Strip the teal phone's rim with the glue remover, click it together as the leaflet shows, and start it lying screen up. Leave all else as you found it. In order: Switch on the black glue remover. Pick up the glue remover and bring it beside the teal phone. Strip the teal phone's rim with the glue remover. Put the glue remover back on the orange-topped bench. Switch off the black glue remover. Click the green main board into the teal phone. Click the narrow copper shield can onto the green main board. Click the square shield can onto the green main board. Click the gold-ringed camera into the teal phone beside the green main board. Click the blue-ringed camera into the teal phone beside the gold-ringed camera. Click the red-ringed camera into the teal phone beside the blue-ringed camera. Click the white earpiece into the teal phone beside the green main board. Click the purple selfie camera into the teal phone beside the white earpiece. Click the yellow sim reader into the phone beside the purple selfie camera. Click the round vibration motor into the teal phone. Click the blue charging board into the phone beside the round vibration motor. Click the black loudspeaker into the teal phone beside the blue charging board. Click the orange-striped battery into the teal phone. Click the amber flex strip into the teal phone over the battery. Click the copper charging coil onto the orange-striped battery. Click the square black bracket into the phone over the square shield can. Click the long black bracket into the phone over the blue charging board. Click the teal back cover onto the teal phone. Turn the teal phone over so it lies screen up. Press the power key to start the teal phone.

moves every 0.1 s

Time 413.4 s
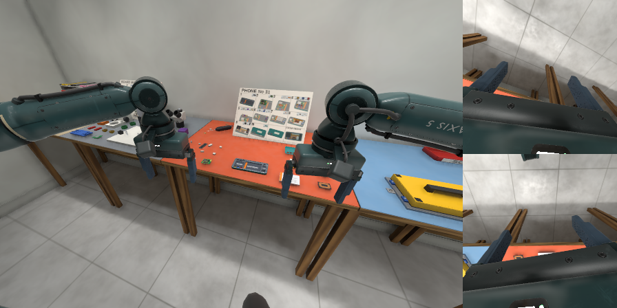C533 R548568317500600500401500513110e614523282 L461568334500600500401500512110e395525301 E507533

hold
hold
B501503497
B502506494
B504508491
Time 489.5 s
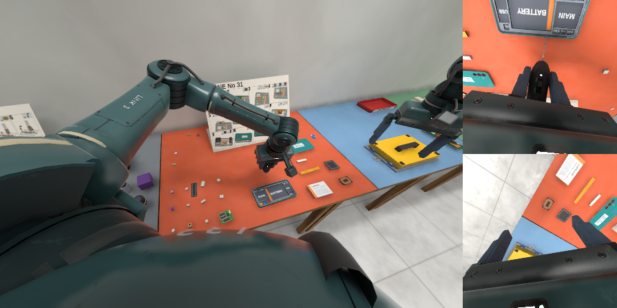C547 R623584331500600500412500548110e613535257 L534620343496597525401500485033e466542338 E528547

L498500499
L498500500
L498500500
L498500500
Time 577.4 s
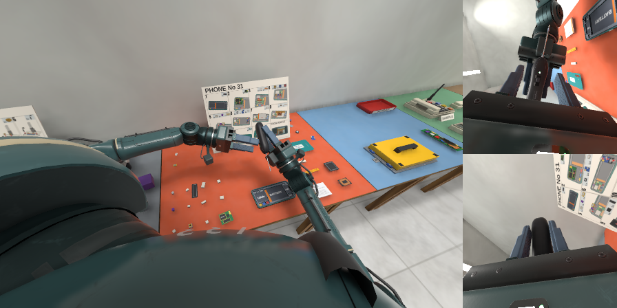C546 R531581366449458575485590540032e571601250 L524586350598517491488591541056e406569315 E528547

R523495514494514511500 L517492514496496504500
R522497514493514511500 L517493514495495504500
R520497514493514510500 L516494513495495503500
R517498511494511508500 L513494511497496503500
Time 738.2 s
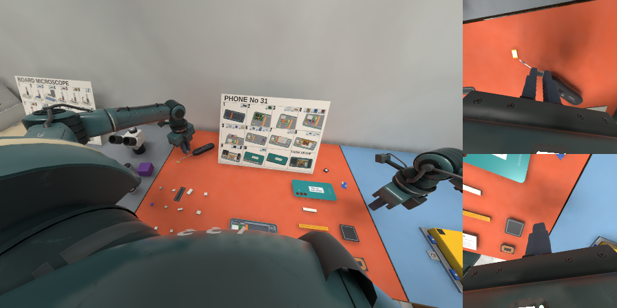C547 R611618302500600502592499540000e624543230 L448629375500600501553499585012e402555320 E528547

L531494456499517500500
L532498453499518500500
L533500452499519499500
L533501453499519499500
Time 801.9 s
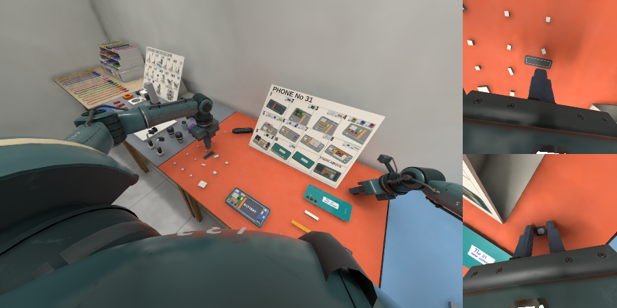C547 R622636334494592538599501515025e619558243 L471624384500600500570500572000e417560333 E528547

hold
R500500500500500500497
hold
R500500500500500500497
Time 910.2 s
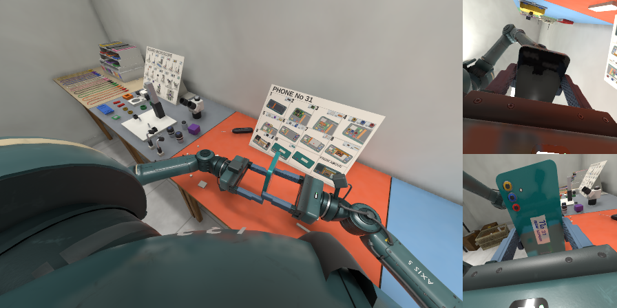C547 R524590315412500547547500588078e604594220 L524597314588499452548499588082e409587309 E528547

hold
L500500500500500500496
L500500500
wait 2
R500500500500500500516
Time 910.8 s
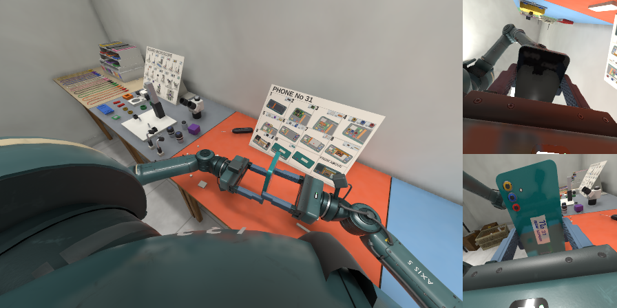C547 R524590315412500547547500588078e603594220 L524597314588499452548499588078e409587309 E528547

hold
hold
hold
hold
hold
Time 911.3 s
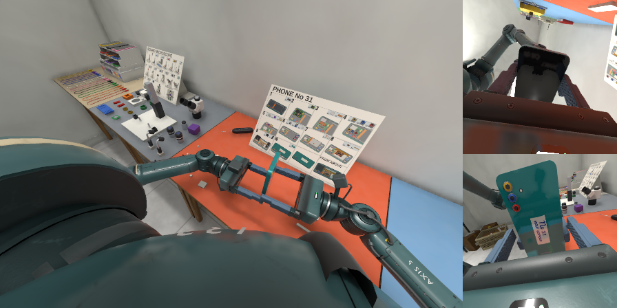C547 R524590315412500547547500588094e603594220 L524597314588499452548499588078e409587309 E528547

R504499497
R511498494
R521496489
R531495484
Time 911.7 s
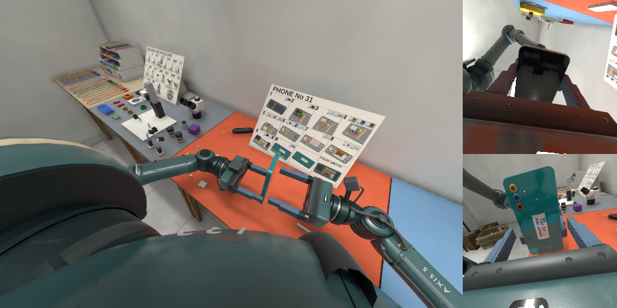C547 R530589312412500547547500588094e605592217 L524597314588499452548499588078e409587309 E528547

R539493479 L500500500501500502500
R544492476 L500501500503501506500
R546492475 L500503500507501510500
R547492475 L499504500509501513500
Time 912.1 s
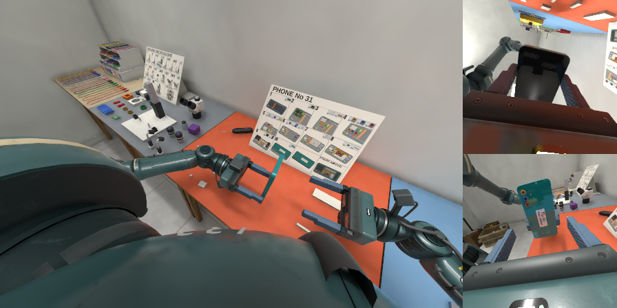C547 R548586302412500548548499588094e611586203 L524598314587512451549498587078e408584311 E528547

R544492477499499500500 L499504500510502515500
R538493480 L499504500511502516500
R531495484 L498506501511502517500
R522496488 L495508502511502516500
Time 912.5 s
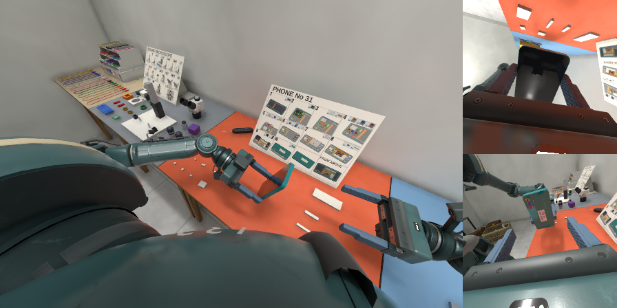C547 R563583294412501547547500588094e615577193 L524600314579539453552497585078e408575319 E528547

R514497493 L493511503511502516500
R506499497 L491513504511501516500
L490515505510501516500e505485512
L489516505510502516500e506488511
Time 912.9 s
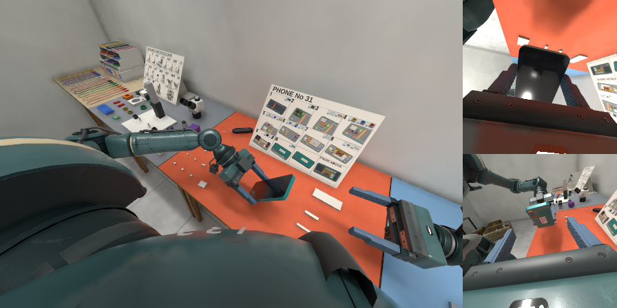C547 R566582292412501547547500588094e615576192 L520606316566563460554496584078e409569324 E528547

L487518506510502516500
L486521506511502516500
L485522507511502516500
L484523507511502516500
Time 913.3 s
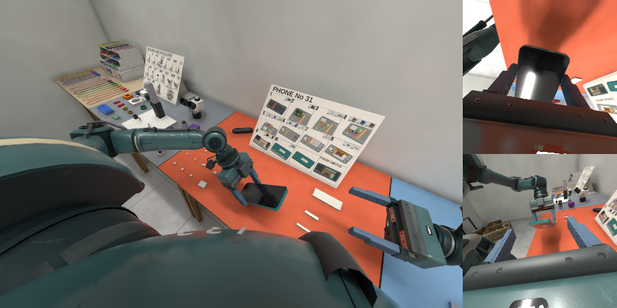C547 R566583292412501547547500588094e615576192 L514615319548582470557496582078e413567327 E528547

L484523508511501516500
L485523507510501516500
L487522506510502516500
L490521505511502516500
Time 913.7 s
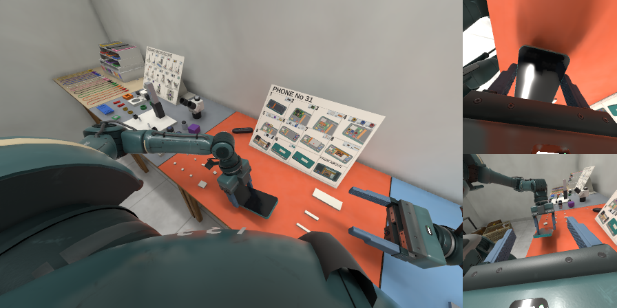C547 R566583293412501547547500588094e615576192 L508625322526595483560498580078e418568330 E528547

L492519504511502516500
L494517503511502516500
L495515503510501515500
L497512502508501512500
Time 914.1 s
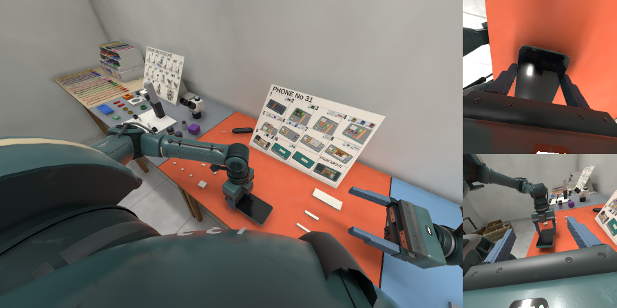C547 R566583293412501547547500588094e615576192 L505632323504600498561499579078e428571332 E528547

L498510501505501508500
L499508500
L499506500
L500505500500500500500
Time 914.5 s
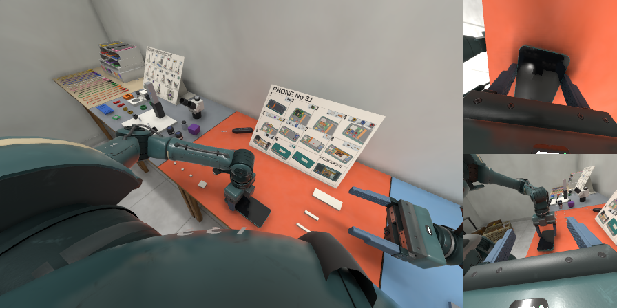C547 R566583292412501547547500588094e615576192 L505635324499600501562500579078e432572333 E528547

L500504500
L501503499
L500503499
L500503500
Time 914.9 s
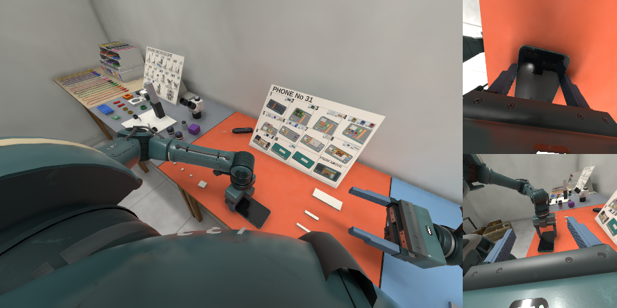C547 R566583293412501547547500588094e615576192 L505637324499600501562500579078e432573332 E528547

L500503500
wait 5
R501500500
hold
hold
hold
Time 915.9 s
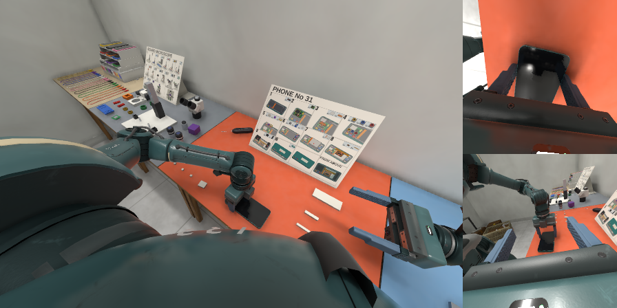C547 R566583292412501547547500588094e615576192 L505637324499600500562500579078e432573332 E528547

L500500500500500500512
L500499500
hold
hold
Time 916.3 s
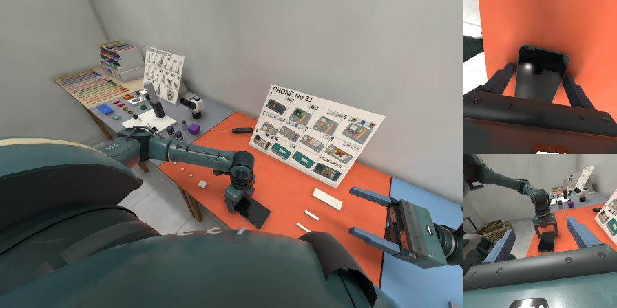C547 R566583292412501547547500588094e615576192 L505637324499600500562501579090e432573332 E528547

L505500496
L510500492
L515499488500500499500
L518499486
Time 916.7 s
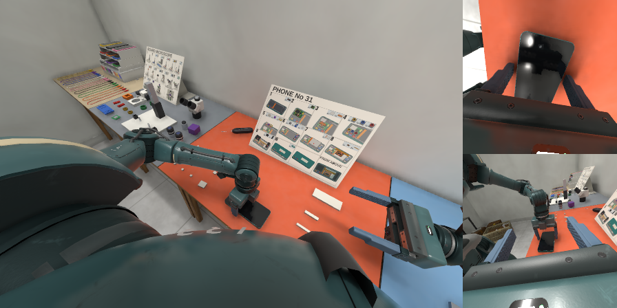C547 R566583292412501547547500588094e615576192 L510637320499600500562500579090e436575332 E528547

L517499487
L513499490499500500500
L506500495
L502500498
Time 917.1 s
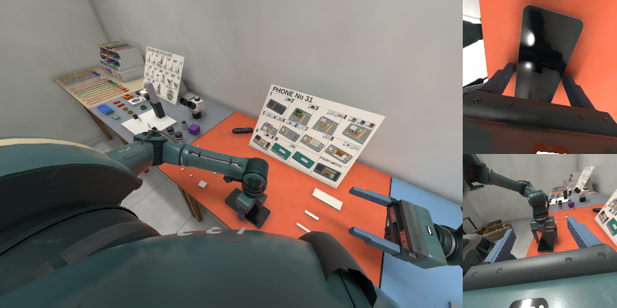C547 R566583292412501547547500588094e615576192 L514637317500600500562501579090e441577332 E528547

hold
hold
L500500500500500499497
hold
L500500500500500500497
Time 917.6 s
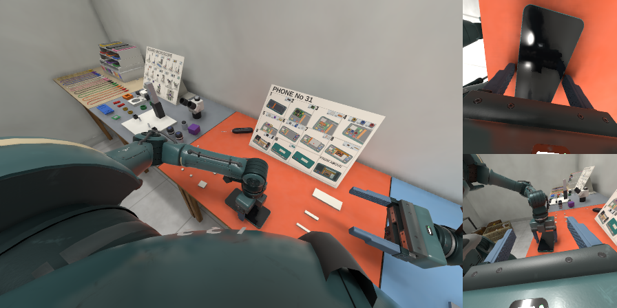C547 R566583292412501547547500588094e615576192 L514637316500600500562500579087e441577332 E528547

hold
L500500500500500500497
hold
L500500500500500500497
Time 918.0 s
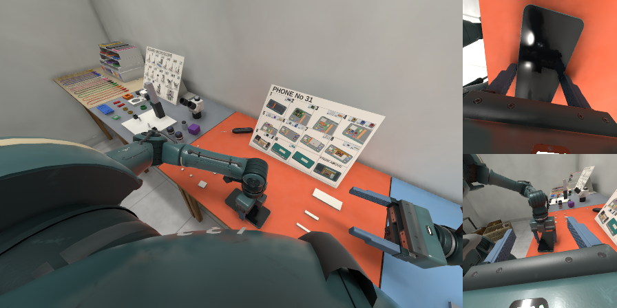C547 R566583292412501547547500588094e615576192 L514637316500600500562500579081e441577332 E528547

L500500500
L500500500500500500497
hold
hold
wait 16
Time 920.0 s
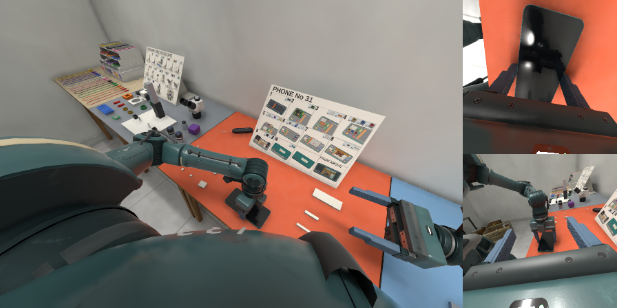C547 R566583292412501547547500588094e615576192 L514637316500600500562500579078e441577332 E528547

hold
hold
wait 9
L500500500500500500516
hold
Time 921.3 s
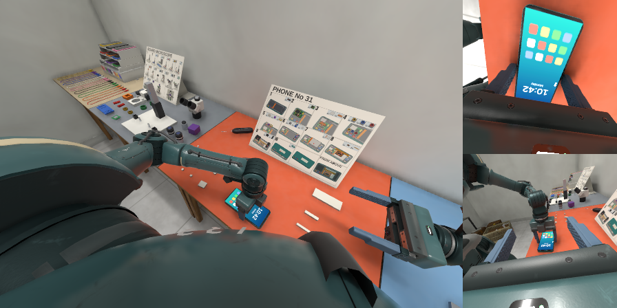C547 R566583292412501547547500588094e615576192 L514637316500600500562500579086e441577332 E528547

hold
hold
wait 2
L500496500
L500488500
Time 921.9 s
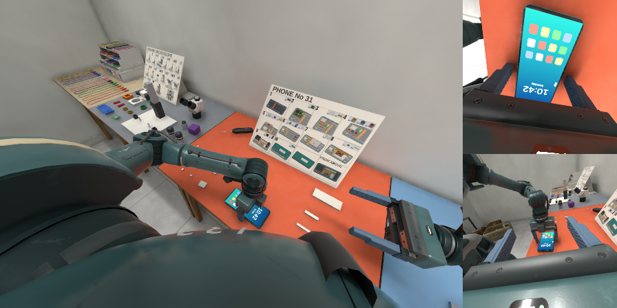C547 R566583292412501547547500588094e615576192 L514636316500600500562500579094e441577332 E528547

L499477501
L497467502
L490463506e492480509
L480465511
